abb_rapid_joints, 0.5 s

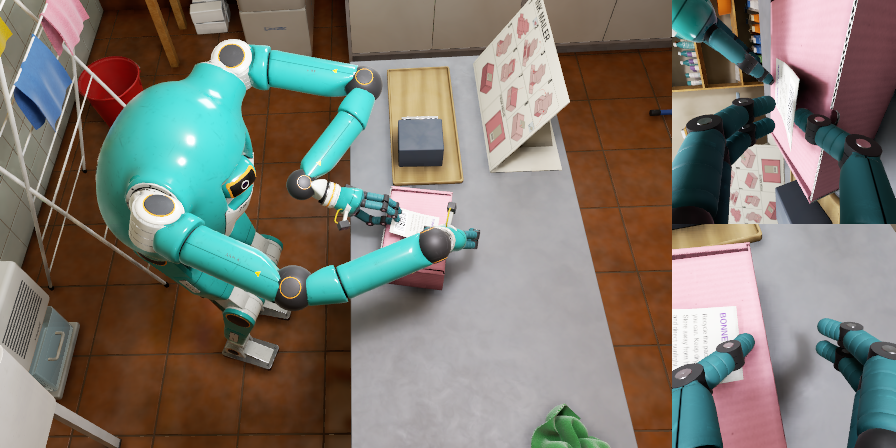R joints 93 33 -47 53 95 -69 33, 675 6 101, 14 64 -75, 99 -7 12, 57, tips 0 -36 145, 12 38 147, -12 38 147. L joints 101 33 -88 121 16 -109 112, 523 9 113, 91 8 -40, -40 -3 -92, 16, tips 0 17 145, 12 -16 146, -12 -16 147. Torso joints 424. Base. Camera 706 -810 1386, -21 51 -84, 96 27 -7
T_ROB_R: MoveAbsJ [92.7,32.6,-46.6,53.2,94.7,-69.5,32.8], vmax, fine, tool0;
T_ROB_R: g_MoveTo 57.2;
T_ROB_R: Set_thumb [0.0,-36.2,145.4];
T_ROB_R: Set_index [11.5,38.1,146.6];
T_ROB_R: Set_middle [-11.5,38.1,147.0];
T_ROB_L: MoveAbsJ [101.4,32.8,-88.1,121.2,16.2,-108.9,111.5], vmax, fine, tool0;
T_ROB_L: g_MoveTo 15.8;
T_ROB_L: Set_thumb [0.0,17.3,145.4];
T_ROB_L: Set_index [11.5,-15.7,146.1];
T_ROB_L: Set_middle [-11.5,-15.6,146.6];
Set_torso [423.8];
Set_base [0.0,0.0,0.0];

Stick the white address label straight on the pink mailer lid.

T_ROB_R: MoveAbsJ [92.1,32.3,-47.2,53.2,93.6,-68.4,32.3], vmax, fine, tool0;
T_ROB_R: g_MoveTo 60.7;
T_ROB_R: Set_thumb [0.0,-39.9,145.6];
T_ROB_R: Set_index [11.5,38.3,146.6];
T_ROB_R: Set_middle [-11.5,38.6,146.9];
T_ROB_L: MoveAbsJ [109.2,36.9,-86.5,118.4,37.7,-98.1,111.9], vmax, fine, tool0;
T_ROB_L: g_MoveTo 15.5;
T_ROB_L: Set_thumb [0.0,17.2,145.3];
T_ROB_L: Set_index [11.5,-15.9,145.6];
T_ROB_L: Set_middle [-11.5,-15.1,146.5];
Set_base [-0.1,-0.2,0.0];
